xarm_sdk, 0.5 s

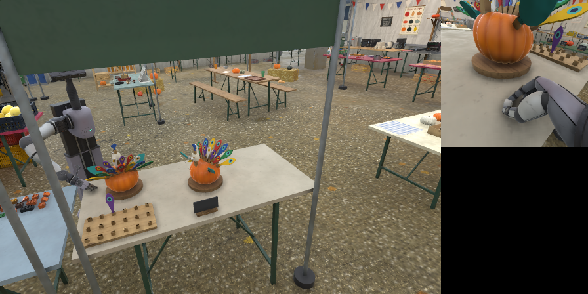R 529 -200 12, -2 67 -75, 100 3 0, 4, tips 13 26 104, 14 49 105, 6 37 58, -8 34 52. Base. Camera 2092 -711 936, -60 68 -43, 76 64 -5
arm.set_servo_cartesian([529.5, -199.9, 12.1, 179.8, -41.8, 91.7])
arm.set_gripper_position(47)
arm.move_thumb(12.6, 25.9, 104.2)
arm.move_index(13.7, 49.1, 105.5)
arm.move_middle(5.7, 37.0, 58.0)
arm.move_ring(-8.4, 33.9, 51.8)
base.move(0.0, 0.0, 0.0)

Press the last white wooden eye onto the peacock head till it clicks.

arm.set_servo_cartesian([529.4, -199.7, 18.1, 179.9, -40.3, 91.1])
arm.set_gripper_position(0)
arm.move_thumb(13.6, 35.8, 101.9)
arm.move_index(15.0, 40.0, 102.2)
arm.move_middle(5.7, 37.0, 54.0)
arm.move_ring(-8.4, 34.9, 48.1)
base.move(-0.1, -0.1, 0.0)
